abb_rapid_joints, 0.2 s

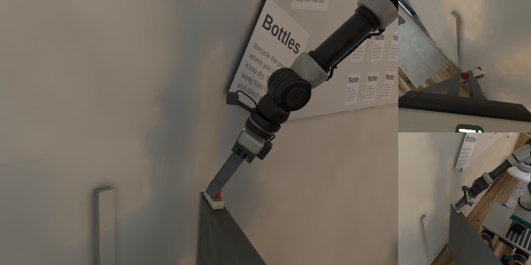R joints -32 23 12 116 -29 14 30, 448 374 1040, 40 31 -86, 62 -78 1, 21. Torso joints 260. Camera -159 917 1392, 75 -61 -27, -62 -79 5
MoveAbsJ [-32.2,22.6,12.0,115.5,-29.2,13.8,29.9], vmax, fine, tool0;
g_MoveTo 21.0;
Set_torso [260.4];

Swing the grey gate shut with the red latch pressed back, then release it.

MoveAbsJ [-31.1,29.7,17.9,104.4,-27.9,19.0,24.1], vmax, fine, tool0;
g_MoveTo 0.0;
